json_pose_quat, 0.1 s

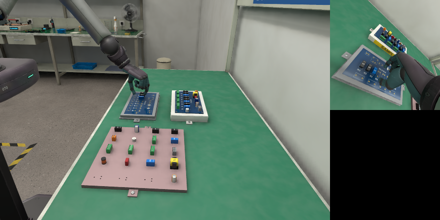R 486 321 53, 1 -1 -100, 100 -2 1, 21, tips 15 22 124, 15 72 125, 6 44 72, -10 41 61, -22 39 57. Base. Camera 646 -589 422, -4 89 -45, 100 6 2
{"arm": {"position": [0.486, 0.321, 0.053], "rotation": [0.005, 0.713, 0.701, -0.001], "gripper": 0.021, "thumb": [0.015, 0.022, 0.124], "index": [0.015, 0.072, 0.125], "middle": [0.006, 0.044, 0.072], "ring": [-0.010, 0.041, 0.061], "little": [-0.022, 0.039, 0.057]}, "base": [0.000, 0.000, 0.000]}

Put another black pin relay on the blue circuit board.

{"arm": {"position": [0.477, 0.258, 0.057], "rotation": [0.005, 0.713, 0.701, -0.002], "thumb": [0.015, 0.022, 0.125], "middle": [0.006, 0.043, 0.074], "ring": [-0.010, 0.041, 0.063], "little": [-0.021, 0.039, 0.059]}}
